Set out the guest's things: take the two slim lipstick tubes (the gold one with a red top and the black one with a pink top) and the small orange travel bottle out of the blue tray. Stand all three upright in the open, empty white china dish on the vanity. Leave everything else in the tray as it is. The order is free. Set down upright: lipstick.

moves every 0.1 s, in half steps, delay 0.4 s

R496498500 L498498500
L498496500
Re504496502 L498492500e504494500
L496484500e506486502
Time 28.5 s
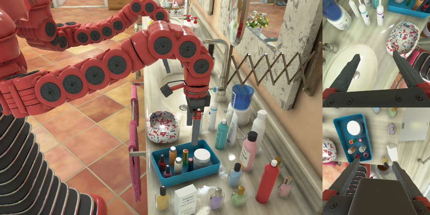C535 R523630399500600500507500400080e474566394 L518636520528590467421502439080e451589546

R498500500e504492502 L496476498e502478500
Re502490502 L496470500e504472500
Re502488500 L498464500e504464500
Re502486498 L498458500e504460500
Re502484498 L498454498e504454500
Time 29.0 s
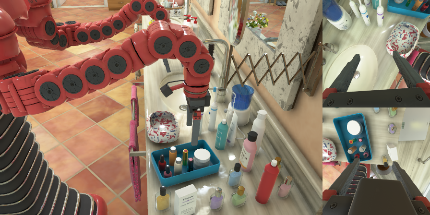C535 R523630399500600500507500400080e474566394 L518634520528590467421502439080e451587546

R496500500e500482500 L498450498e504452500
Re500482500 L498448500e506452502
Re502480500 L496446502e506454502
Re502478502 L496446500e504450500
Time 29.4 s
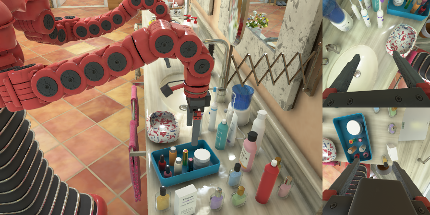C535 R523630400500600500507500400080e474564394 L518626520528590467421502439080e451580546

Re502478502 L498448498e504450500
Re502478502 L498450500e506454500
Re504478502 L498452500e506456498
R498496500e504474504 L498458500e502456498
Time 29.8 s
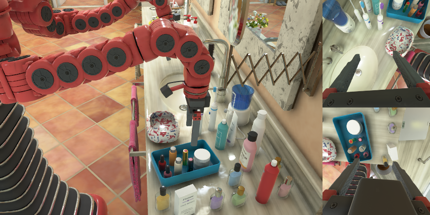C535 R523630400499600500507500400080e473560394 L518618520528590467421502439080e451571546

Re504478504 L498464498e502460498
Re504484504 L496472500e502470500
R498494500e504490502 L496478500e504480500
R498494500e504494502 Le504490500
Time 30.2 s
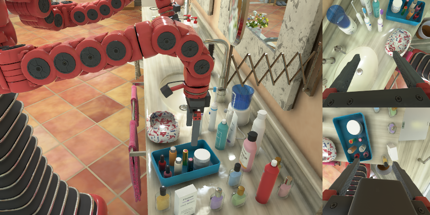C535 R523630399499600500507500400080e473556394 L518609520528590467421502439080e452563546

L498492500
hold
hold
hold
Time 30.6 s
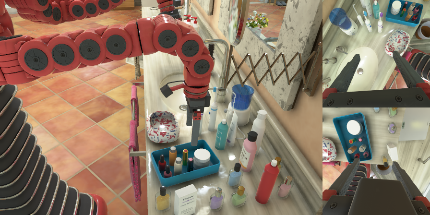C535 R523630399500600500507500400080e474554394 L518606520528590467421502439080e451559546

R486518516500504496467e486536504 Le504500500
R478534534500508492500e468554510 Le504500500
R478536538500508490500e466554512 Le502500500
R484522524e478534510 Le504498502
R490512514500504494500 L496498500
R500504516500500494500
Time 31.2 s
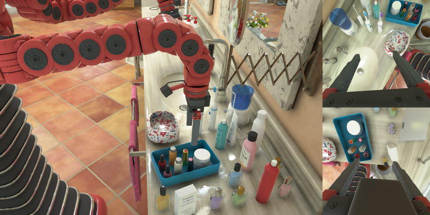C535 R522631401501600500505499400070e471558394 L518606520528590467421502439080e452559546

R516494528498492490500 L498496498
R520492528496490488500
R500502512498500494500
R474518496502512500500e485640588 Le504500494
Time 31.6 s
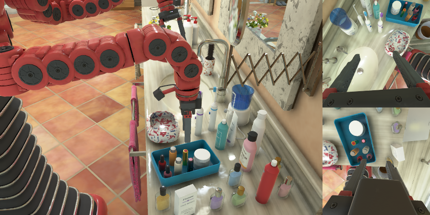C535 R519636405505600499502499400047e467563396 L518606520528590467421502439080e451559547

R468524492504514502500e483642596 Le502496496
R468526496504514502500e483622604
R454544487504522506500e479598594 Le500490494
R448556489504520508500e481580576
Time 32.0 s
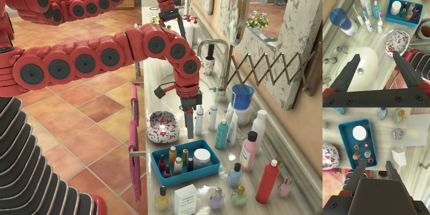C535 R522636409510599498505497400047e466567399 L518606520528590467421502439080e452560547

R464544500500512504500e487554558
R484518506498504500500e494526540
R490512508498504498500e496520534 L498498498
R486524522498508492500e479536568
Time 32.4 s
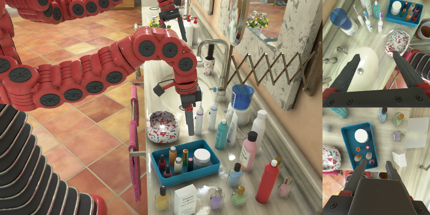C535 R519639410512599499499499400047e463582413 L518606520528590466421501439080e451558547

R478540540498514482500e457554610
R465558558496520478500e440574639
R457572566494526474500e422592641 Le506502500
R455576568492526472500e411602625 Le506502500
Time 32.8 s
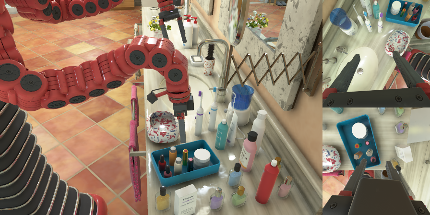C535 R517642411513599499495499400047e461587421 L518606520528590467421502439080e451559546

R457574566492524474500e403594601
R461568558494522476500
R465558552494516482500
R472548542496512486500
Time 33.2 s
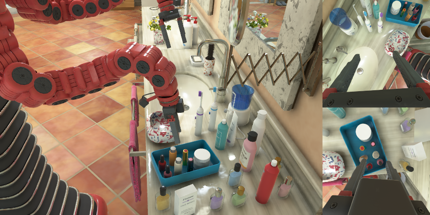C535 R512652421526597496484500401047e449601445 L518606520528590467421501439080e452559547

R482528526e462532522
hold
R498500502
hold
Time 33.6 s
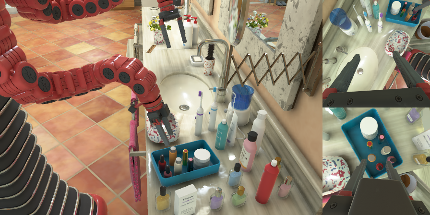C535 R506664431537592489472500404047e434612456 L518606520528590466421502439080e451559546

hold
hold
hold
R498496496
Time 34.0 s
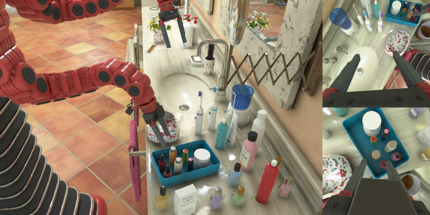C535 R505667434539591488470500404047e431614457 L518606520528590466421502439080e452559546

R496496496
hold
hold
hold
R508518496
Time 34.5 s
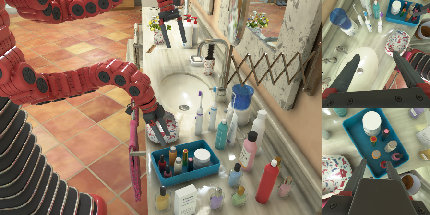C535 R505666434539591488470500404047e431614457 L518606520528590466421502439080e452559546

R518540492
R526558490
R524564492
R522558492
R518550494
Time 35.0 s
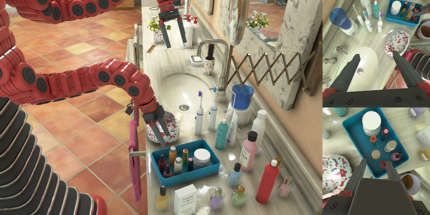C535 R505668433539591488470500405047e432615456 L518606520528590466421502439080e452559546

R512538494
R506530496
R502516496
R500506498
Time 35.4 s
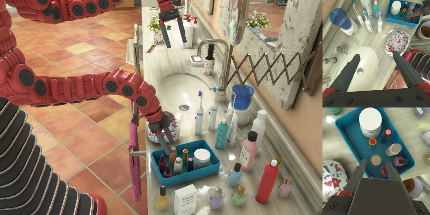C535 R511680432539591487470499405047e435621451 L518606520528590467421502439080e451559546

hold
hold
hold
R498498498500500500479
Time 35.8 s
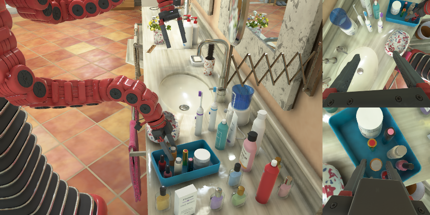C535 R512684431539591488470500405047e436623449 L518606520528590467421502439080e451559546

hold
hold
hold
hold
hold
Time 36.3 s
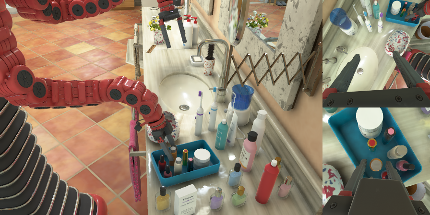C535 R512684431539591488470500405036e436623449 L518606520528590467421502439080e452559546

R498486498500500500497
R498466498500500500497
R500440502500498500497
R500420506500496500497
R498412524500490500497
R495412552500482500497e504446536
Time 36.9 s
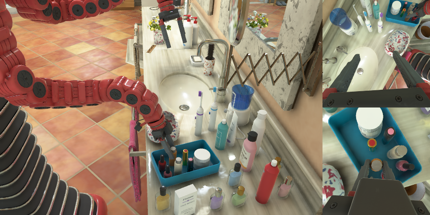C535 R512683431539591488470500405028e436622450 L518606520528590467421502439080e452559546

R491430584500474500497
R487456606500468502497
R485476616500466502497e486490540
R485488620500464500497
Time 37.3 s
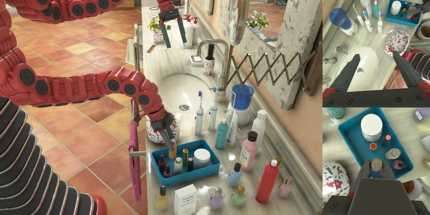C535 R512670433540591489474500404028e437614454 L518606520528590466421502439080e452559546

R485494622500462500500
R485496622502462500500
R485498616502466500497
R487502608502472500500
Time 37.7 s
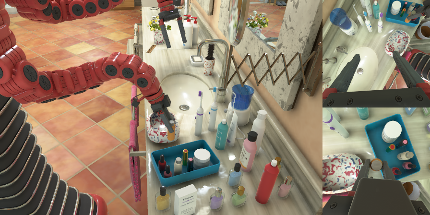C535 R510662452541591497492500400028e434611462 L518606520528590466421502439080e451559546

R487508592502480498500e500510518 Le504500500
R489518574502486498500
R491520548
hold
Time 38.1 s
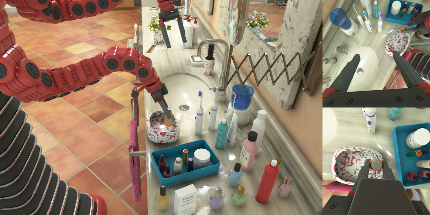C535 R508662473540592505514499401028e432609468 L518606520528590467421502439080e451559546

R496504506502498500500
hold
hold
hold
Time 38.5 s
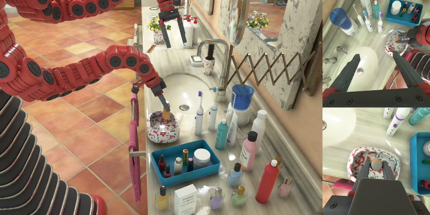C535 R507666486540591509522500402028e431611470 L518606520528590467421502439080e451559546

R498522498
R496544498
R496562498
R496564498
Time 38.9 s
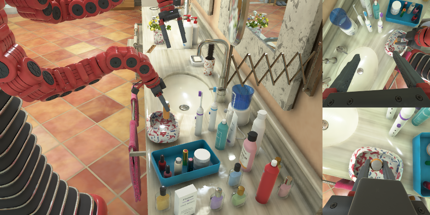C535 R507666486540591510523500403028e431612470 L518606520528590466421502439080e451559546

R498554498
R496544498
R498530500
R498522498
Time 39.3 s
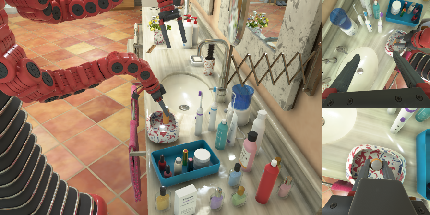C535 R506676486540591509522500403028e431616468 L518606520528590467421502439080e451559546

hold
hold
hold
R500498498500500500516
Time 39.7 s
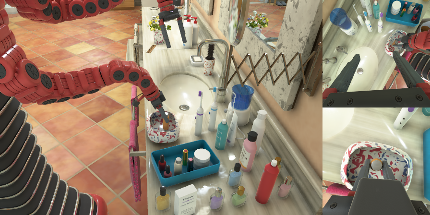C535 R506683486540591509523500403028e431620466 L518606520528590467421502439080e451559546

hold
hold
hold
R498498498
hold
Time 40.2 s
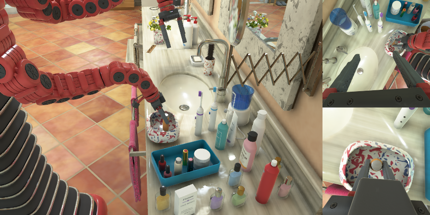C535 R506683486540591509523500403031e431621466 L518606520528590466421502439080e451559546

R496494498
R488476496
R480452494
R468426492
R462414484
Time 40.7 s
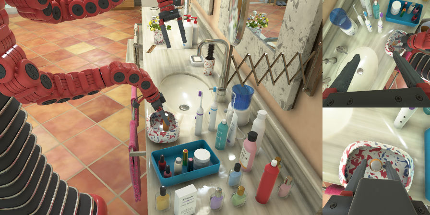C535 R506684486540591509522500403044e431621466 L518606520528590466421502439080e451559546

R473416456
R489430424
R511456398498500500500
R527480384
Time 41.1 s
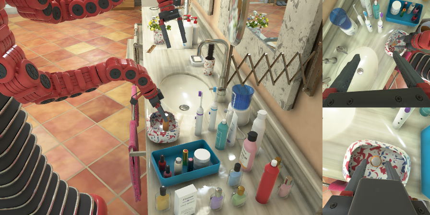C535 R503674485540591510523501403044e425616469 L518606520528590466421501439080e451559546

R535494376498498500500e549504443
R539498374498498500500
R539496374
R539496374500498498500
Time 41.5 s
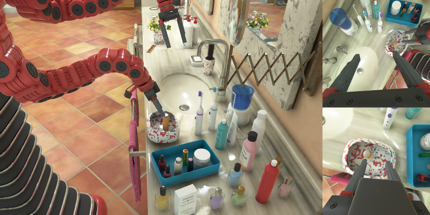C535 R502663470541591510523501403044e426614466 L518606520528590466421502439080e452559546

R537498374
R537498376500498498500
R537498382
R535498392500498498500
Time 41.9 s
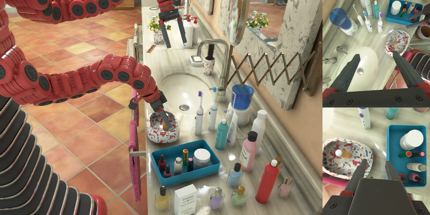C535 R509663451541591510524500403044e436615453 L518606520528590466421502439080e451559546

R531504410
R527510430
R516508456
L498498500
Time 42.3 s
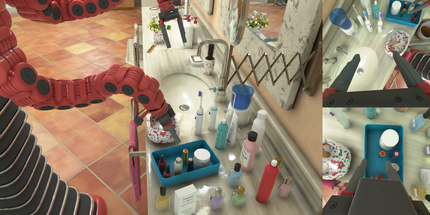C535 R516664430541590511525500403044e444616438 L518606520528590467421502439080e451559546

hold
hold
hold
hold
